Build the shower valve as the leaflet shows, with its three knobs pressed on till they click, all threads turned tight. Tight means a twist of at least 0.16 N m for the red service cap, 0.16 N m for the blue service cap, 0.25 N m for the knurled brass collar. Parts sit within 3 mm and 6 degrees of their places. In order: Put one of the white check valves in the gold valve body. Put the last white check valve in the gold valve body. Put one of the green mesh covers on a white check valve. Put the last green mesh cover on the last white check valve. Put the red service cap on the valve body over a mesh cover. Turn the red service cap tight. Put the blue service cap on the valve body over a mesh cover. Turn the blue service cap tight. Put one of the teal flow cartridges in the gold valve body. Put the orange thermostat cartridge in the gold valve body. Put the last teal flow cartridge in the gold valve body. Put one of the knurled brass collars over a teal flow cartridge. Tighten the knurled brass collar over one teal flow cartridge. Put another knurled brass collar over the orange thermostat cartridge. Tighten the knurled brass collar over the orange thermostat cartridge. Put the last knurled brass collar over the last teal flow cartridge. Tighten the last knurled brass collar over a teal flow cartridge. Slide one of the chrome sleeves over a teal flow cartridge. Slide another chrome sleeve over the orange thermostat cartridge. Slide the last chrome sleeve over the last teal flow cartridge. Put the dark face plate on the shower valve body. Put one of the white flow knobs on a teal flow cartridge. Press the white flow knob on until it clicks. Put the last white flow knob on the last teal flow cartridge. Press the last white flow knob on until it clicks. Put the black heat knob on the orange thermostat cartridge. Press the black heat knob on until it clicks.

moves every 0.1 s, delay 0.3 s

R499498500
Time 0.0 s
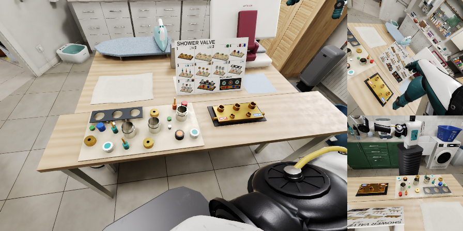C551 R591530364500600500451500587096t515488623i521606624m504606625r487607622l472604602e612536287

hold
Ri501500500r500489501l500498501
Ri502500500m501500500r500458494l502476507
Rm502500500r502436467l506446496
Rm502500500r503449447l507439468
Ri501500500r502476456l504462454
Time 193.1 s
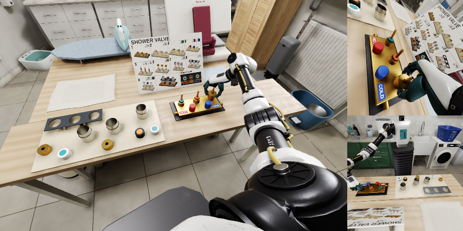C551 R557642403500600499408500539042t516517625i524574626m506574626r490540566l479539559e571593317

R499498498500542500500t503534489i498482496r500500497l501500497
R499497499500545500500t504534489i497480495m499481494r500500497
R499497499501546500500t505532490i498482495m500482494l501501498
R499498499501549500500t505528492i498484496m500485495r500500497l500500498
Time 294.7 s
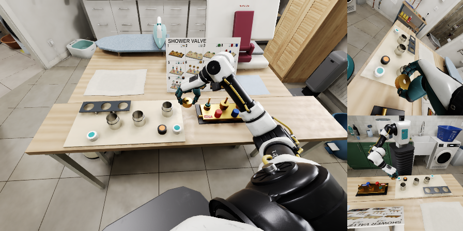C551 R518623368500600500401500512038t515520624i524573625m505573625r490543556l478541551e580603304

hold
hold
R503498501500499500500
R508498504500497500500
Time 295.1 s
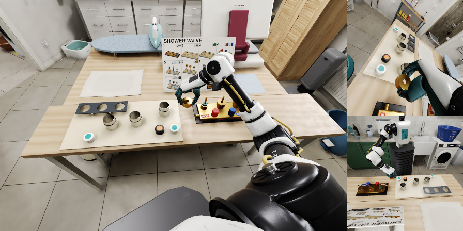C551 R519623368500600500401500512038t515521624i524573625m505573625r490543556l478541551e580603304

R518498511500494500500
R527499517500492500500
R536499522500490500500
R540499525501489500500
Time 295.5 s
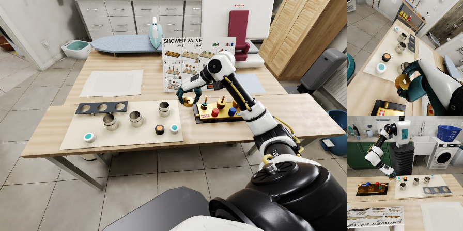C551 R522623370500600500400500509038t515521624i524573625m505573625r490543556l478541551e581601305

R538499524501489500500t501534489i497482495
R533499521500490499500
R525499515500492499500
R516498509500495499500
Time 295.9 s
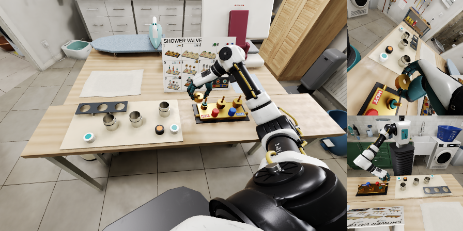C551 R536623380499600500400499495038t515521624i524573625m505573625r490543556l478541551e580595310

R508498504
hold
hold
hold
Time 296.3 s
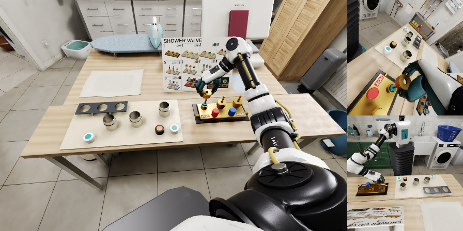C551 R544624385500600500401500487038t514521624i523573625m505573625r490543556l478541551e576593315

R501502498
R502508498501500500500
R502514498
R501516499
R500515499
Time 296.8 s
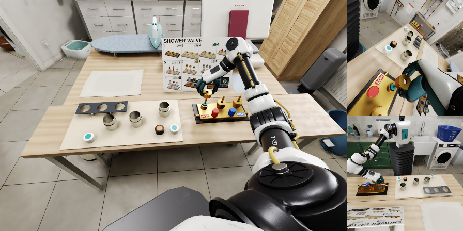C551 R544625385500600500401500487038t514521624i523573625m505573625r490543556l478541551e576593314

R499512499
R499513498
R499515498
R500517498
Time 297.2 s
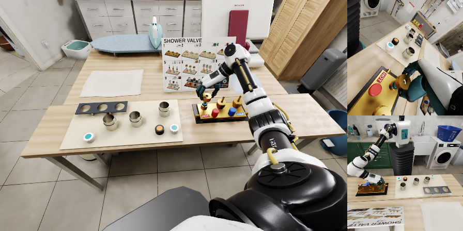C551 R545632385500600500401500487038t514521624i523573625m505573625r490543556l478541551e575596313

R500516499
R500513499
R499508498
R499503498
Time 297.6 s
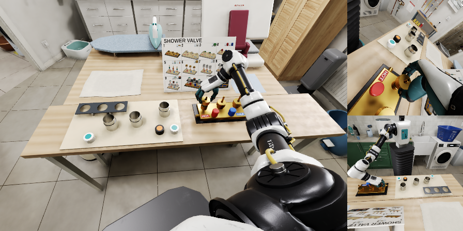C551 R545639385500600500401500487038t514521624i523573625m505573625r490543556l478541551e574598313

hold
hold
R500499499500520500500
R500499499500540500500
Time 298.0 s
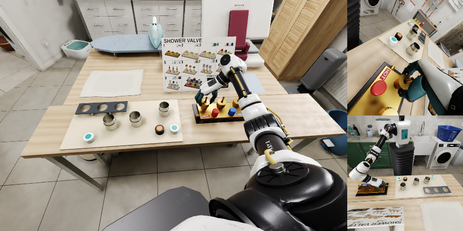C551 R545642385500600501401500487038t514520624i523573625m505573625r490543556l478541551e573599312

R500498499500550500500
R500499499500549500500
R500499499500546500500t504534489
R499498499501545500500
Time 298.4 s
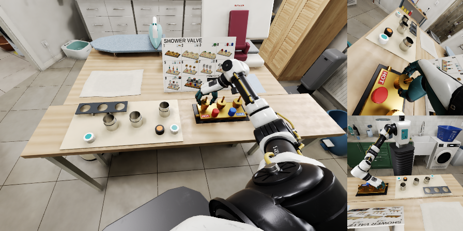C551 R545642385500600500404500527038t513520624i523573625m505573625r490543556l478541551e585599304

R499498499501545500500
R500499499501546500500
R500499500500549500500
R500499500500554500500
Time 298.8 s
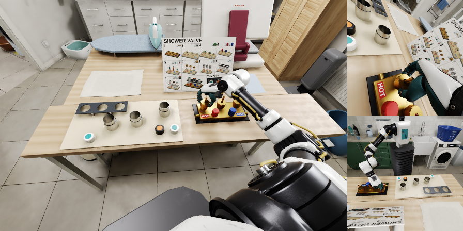C551 R544642385500600500436500577038t514520624i523573625m505573625r490543556l478541551e593599294

R500499500500557500500
R500499500500559500500
R501499500500560499500
R501499500500560499500
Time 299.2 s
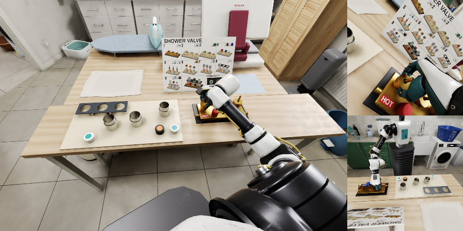C551 R544642386499600500498500600038t514520624i523573625m505573625r490543556l478541551e579614291

R501499499500559499500
R501499499500560499500
R501498499499559499500
R501499498499551499500t502522495i499489498m501490497
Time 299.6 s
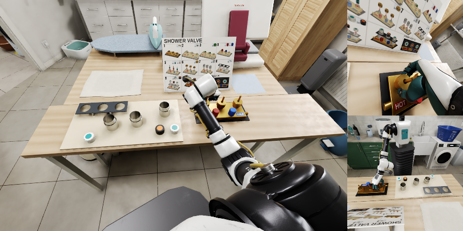C551 R545642386499600501570500571038t515520624i523573625m505573625r490543556l478541551e551622296

R501499498500530500500t500504500i500498500m500498500
R500499497500504500500t500498500i500502500m500502500
R500499498500474500500t500497500i499504500m499504500
R500499498500452500500t500492500i499508500m500508500r500499501l500499501
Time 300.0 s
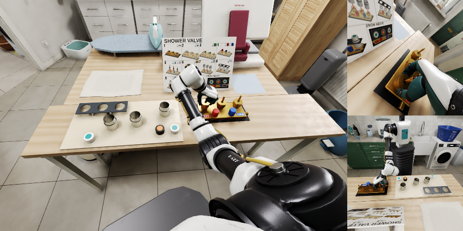C551 R545642385500600500599500514039t515519624i524573625m506573625r490543556l478541551e537616306

R501498499501441500500i500508500r500499502l501498503
R500497499501440500500t500496500i501503500m501503500r500498506l501498505
R499498499501440500500t500501500r500499504
R499497499500439500500
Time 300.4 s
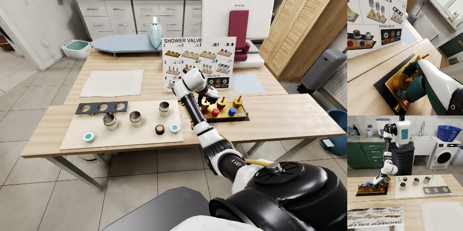C551 R545642385500600500581500559054t515512625i523581625m505580626r490542557l478540552e547622298

R499497499500440500500i500499500r500498503l500500503
R498497499500441501500r500498503l500500504
R498498499500443501500r500499503l500500503
R498497499500446502500r500500502
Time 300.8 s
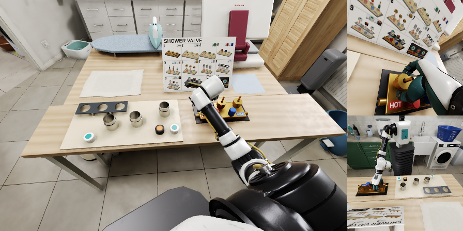C551 R545642386501600500514500599053t515513625i524581625m506580626r490541561l479539556e573618291

R499497500500451501500
R499496500501454501500r500501501
R499497500500455501500r500501501
R499497500500455501500r500501501
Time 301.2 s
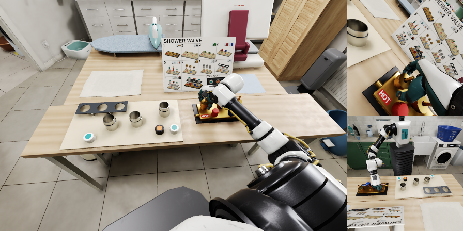C551 R545643385501600499446501584053t515513625i524580625m506580626r490539565l478539559e592602293

R499497500500455501500t500502500i500498500m500497500
R499498500500452501500t500505500i500495500m500495500
R499498500500448500500i500495500m500495500
R498498499500457500500t500505500i500495500m500495500
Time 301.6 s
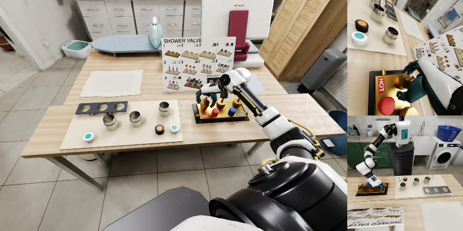C551 R545642385501600500408501539052t515513625i524580625m506580626r490540566l478539559e588598301

R498497498500475500500t500504500i500499500m501500500
R500498497500502499500t500500499i500499500m500499500
R502498498500529499500t501513498i499494499m500494498r500500499l501500499
R502498498500545500500t502526493i498487497m499487495r500500497l501500497
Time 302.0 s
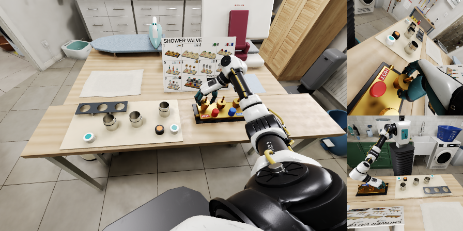C551 R545642385500600500401500486043t515517625i524575625m506575626r490540566l478539559e572599313

R501498498501549500500t504535490i498482496m499482494
R500498498501548500500t504532490m500482494r500500497
R499497499501547500500t504532489i498480495m500480493r500500497l501500498
R499497499501545501500t504532489l501501498
